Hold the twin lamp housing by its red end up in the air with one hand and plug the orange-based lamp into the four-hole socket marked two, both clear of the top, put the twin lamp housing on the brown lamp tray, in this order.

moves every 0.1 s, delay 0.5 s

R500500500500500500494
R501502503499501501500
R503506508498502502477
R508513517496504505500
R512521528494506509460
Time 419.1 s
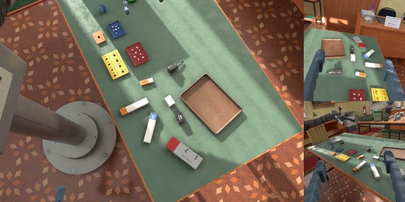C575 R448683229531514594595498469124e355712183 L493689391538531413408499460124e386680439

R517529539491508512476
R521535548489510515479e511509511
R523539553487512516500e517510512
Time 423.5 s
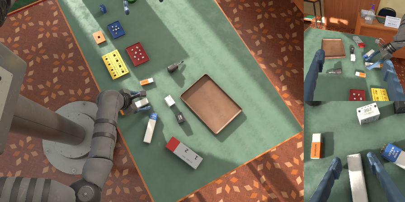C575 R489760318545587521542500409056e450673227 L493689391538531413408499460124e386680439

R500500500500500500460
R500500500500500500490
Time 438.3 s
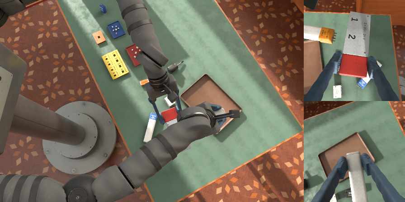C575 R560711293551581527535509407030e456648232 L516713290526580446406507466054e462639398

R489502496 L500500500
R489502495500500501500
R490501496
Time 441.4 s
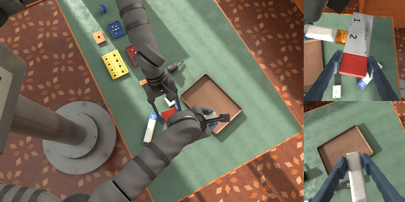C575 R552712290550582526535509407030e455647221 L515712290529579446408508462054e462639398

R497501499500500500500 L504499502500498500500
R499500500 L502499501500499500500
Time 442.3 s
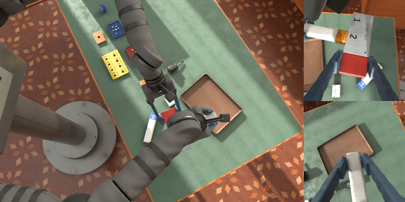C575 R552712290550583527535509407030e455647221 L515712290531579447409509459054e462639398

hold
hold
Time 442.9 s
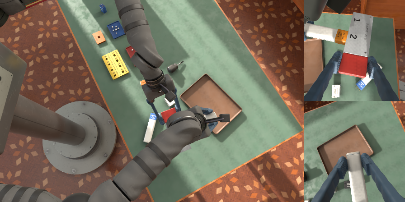C575 R552712290550582527535509407030e455647221 L515712290531579446409508460054e462639398

R500500500
hold
hold
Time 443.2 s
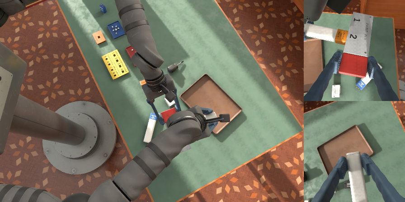C575 R552712290550582527535509407030e455647221 L515712290531579446409508460054e462639398

hold
R500499500
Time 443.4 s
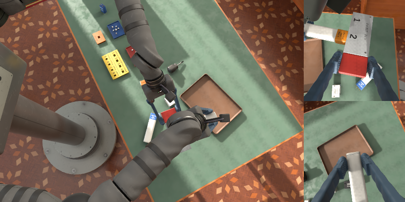C575 R552712290550582527535509407030e455647221 L515712290531579447409508459054e462639398

R499496499
R498492498
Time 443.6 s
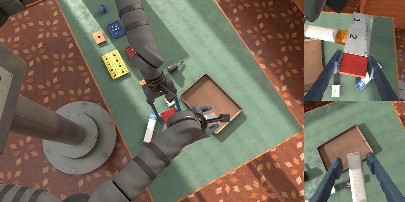C575 R552712290550582527535509407054e455647221 L515713290530579447409508460054e462639398

R495485496
R493478493 L500499500
R490473486
R487472478
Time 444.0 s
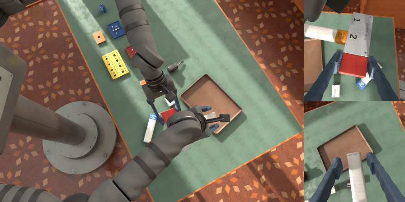C575 R552712290550582527535509407054e455647221 L515713290530579447409508460054e462639398

R485473468
R484477463
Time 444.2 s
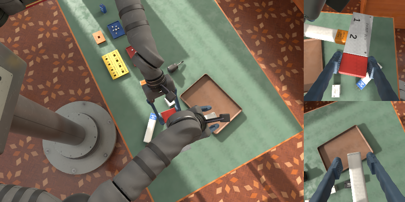C575 R552711290550582527535509407054e455647221 L515713290530579447409508460054e462639398

R486482466
R490487474
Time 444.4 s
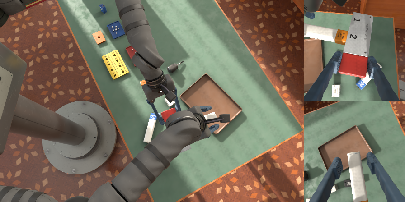C575 R551708289550582527535509407054e455645219 L515713290530579447409508460054e462639398

R494492484
R497496492
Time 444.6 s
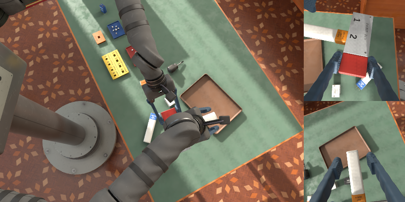C575 R549704286550582526535509407054e454642215 L515712290530579447409508460054e462639398

hold
hold
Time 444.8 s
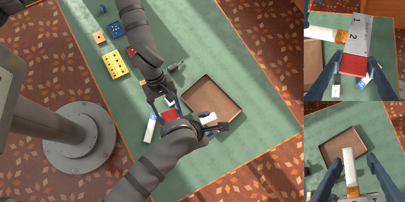C575 R547700281551582526535508407054e452639208 L515712290531579447409508460054e462639398

hold
L504503504499499499500e499499501
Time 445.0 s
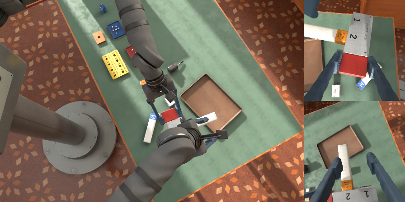C575 R545698276550582527535509407054e450638203 L515712290530579447409508460054e462639398

L509507508499497499500
L517515516499495499500
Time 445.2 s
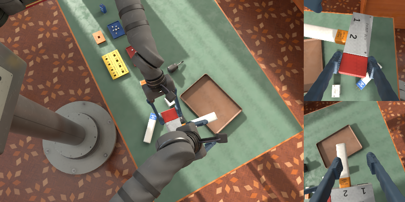C575 R544697274550582527535509407054e449637201 L515712290530579447409508460054e462639398

L525523524498493498500
L534531531498491498500
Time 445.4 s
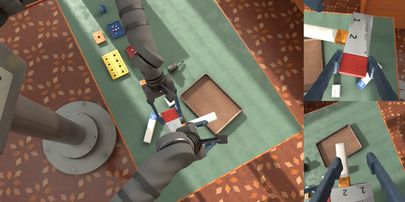C575 R544697274550582527535509407054e449637201 L515712290531579447409508460054e462639398

L540537538498489497500
L543540540498487497500
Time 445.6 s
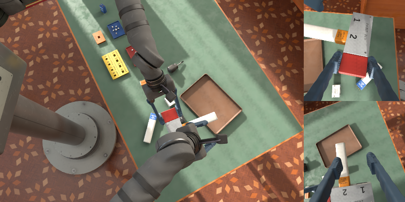C575 R544697274550582527535509407054e449637201 L516713290531579447409508459054e462639398

L544541542498487497500
L545541542498487497500
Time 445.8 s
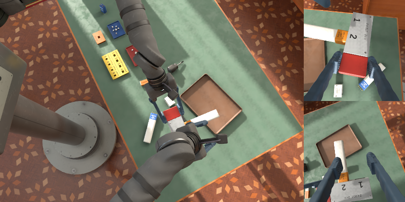C575 R544697274550582527535509407054e449637201 L518715293533578447410508457054e461639399

L545541542498487497500
L542541539499488497500
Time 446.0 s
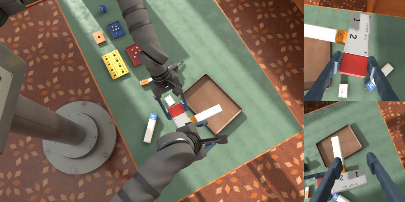C575 R544697274550582527535509407054e449637201 L524720298536577448412509452054e461642400

L537540535499489497500e500524490
L529536527499491497500
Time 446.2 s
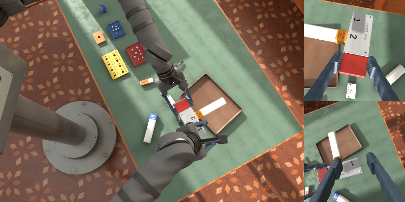C575 R544697274550582527535509407054e449637201 L530727304540577450416509446054e460646401

L521531520
L512523512
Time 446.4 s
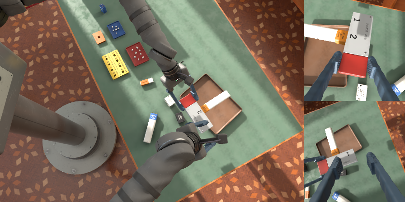C575 R544697274550582527535509407054e449637201 L537733310544576452420509441054e459651401

L506516505500498499500
L503508502
